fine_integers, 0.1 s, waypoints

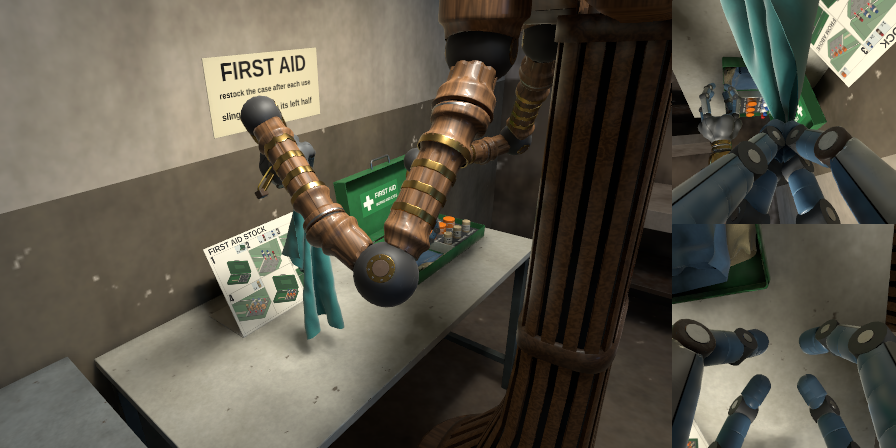R 398 -136 999, 0 0 -100, -49 87 0, 45, tips 0 -32 179, 32 0 179, 0 32 179, -32 0 179. L 513 282 1309, 22 -63 -74, 69 64 -34, 0, tips 0 9 181, 10 0 184, 1 -10 184, -9 0 183. Base. Camera -231 1122 1678, 56 -73 -40, -81 -59 -5
39812,-13627,99868,7991,-30359,-66,4469,0,-3244,17866,3223,-25,17911,11,3185,17866,-3219,17,17903,51322,28160,130923,8888,24129,-7589,0,0,913,18113,958,33,18356,53,-964,18357,-910,8,18312,0,0,0

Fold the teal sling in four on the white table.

39822,-13559,99781,7992,-30361,-67,4468,0,-3204,17866,3184,-25,17907,11,3147,17863,-3181,16,17900,51363,28140,130913,8889,24133,-7588,0,0,-2016,16097,-3559,24,15219,24,3521,15297,3578,-8,15224,-15,41,1
